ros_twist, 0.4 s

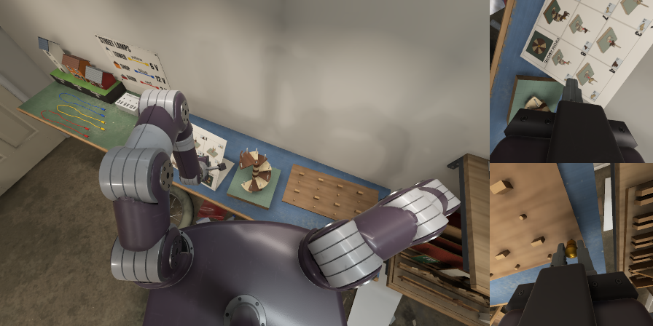R 261 -597 55, 0 0 -100, -52 -86 -1, 24. L 454 167 224, 63 -4 -77, 77 -4 63, 0. Base. Camera 10 -3 1004, 50 1 -87, 1 -100 0

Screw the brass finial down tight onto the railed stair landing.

right_twist: {linear: {x: 0.027, y: 0.082, z: 0.209}, angular: {x: 0.00, y: -0.03, z: 1.16}}
right_gripper: {position: 0.000}
left_twist: {linear: {x: 0.000, y: 0.000, z: 0.000}, angular: {x: 0.00, y: 0.00, z: 0.00}}
left_gripper: {position: 0.000}
cmd_vel: {linear: {x: 0.000, y: 0.000}, angular: {z: 0.000}}
